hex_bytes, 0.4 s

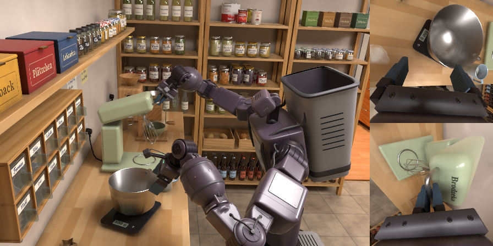R -113 483 1583, -59 81 1, -81 -59 -3, 10. L -79 628 1065, -55 82 15, 4 -15 99, 94. Camera 838, 1 35 94, 100 -4 0

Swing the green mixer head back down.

80D551A39819810807FFF7FA7FA803800800800000
